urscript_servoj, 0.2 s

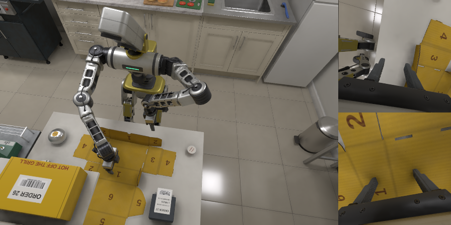R joints 78 0 -98 45 87 -76 -47, 548 -18 15, 0 0 -100, -100 -5 0, 89. L joints 114 35 -128 137 82 -68 12, 294 158 101, 9 13 -99, 99 5 10, 49. Torso joints 406. Base. Camera 864 328 1118, -55 -8 -83, -19 98 4
servoj([1.3583, 0.0061, -1.7118, 0.7813, 1.5228, -1.3195, -0.8227]) # right
rq_move(49) # right
servoj([1.9885, 0.6100, -2.2333, 2.3973, 1.4303, -1.1906, 0.2099]) # left
rq_move(141) # left
set_torso([0.406])
set_base([0.000, 0.000, 0.0000])

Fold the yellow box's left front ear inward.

servoj([1.3383, 0.0023, -1.7216, 0.7688, 1.5157, -1.3035, -0.8338]) # right
rq_move(46) # right
servoj([1.7402, 0.6767, -2.2288, 2.4437, 1.1017, -1.2875, 0.3367]) # left
set_base([0.000, 0.000, -0.0002])
